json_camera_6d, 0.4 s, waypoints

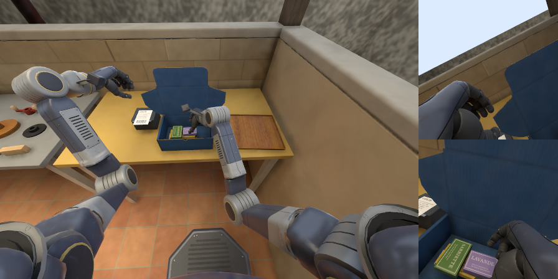R -91 -68 675, -49 51 71, -4 -82 57, 37, tips 15 11 124, 15 82 125, 6 44 74, -10 40 66, -21 39 59. L -303 -184 527, 26 22 94, -2 97 -22, 24, tips 15 -27 125, 21 -66 125, 4 -67 125, -12 -67 122, -28 -69 109. Base. Head -2 50. Camera 582, 0 -64 -77
{"right": {"position": [-0.091, -0.068, 0.675], "rotation": [-0.873, -0.248, -0.420, -0.039, -0.823, 0.567], "gripper": 0.037, "thumb": [0.015, 0.011, 0.124], "index": [0.015, 0.082, 0.125], "middle": [0.006, 0.044, 0.074], "ring": [-0.010, 0.040, 0.066], "little": [-0.021, 0.039, 0.059]}, "left": {"position": [-0.303, -0.184, 0.527], "rotation": [0.966, -0.034, -0.255, -0.024, 0.975, -0.221], "gripper": 0.024, "thumb": [0.015, -0.027, 0.125], "index": [0.021, -0.066, 0.125], "middle": [0.004, -0.067, 0.125], "ring": [-0.012, -0.067, 0.122], "little": [-0.028, -0.069, 0.109]}, "base": [0.000, 0.000, 0.000], "head": [-0.043, 0.879]}

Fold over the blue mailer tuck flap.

{"right": {"position": [-0.051, -0.035, 0.624], "rotation": [-0.935, -0.058, -0.351, -0.042, -0.962, 0.269], "gripper": 0.037, "thumb": [0.015, 0.011, 0.124], "index": [0.015, 0.082, 0.125], "middle": [0.006, 0.044, 0.074], "ring": [-0.010, 0.040, 0.065], "little": [-0.021, 0.039, 0.059]}, "left": {"position": [-0.192, -0.286, 0.523], "rotation": [0.973, -0.130, -0.193, 0.050, 0.926, -0.374], "gripper": 0.024, "thumb": [0.015, -0.028, 0.124], "index": [0.021, -0.066, 0.125], "middle": [0.004, -0.067, 0.125], "ring": [-0.012, -0.067, 0.122], "little": [-0.028, -0.069, 0.109]}, "base": [0.000, 0.000, 0.000], "head": [-0.045, 0.879]}
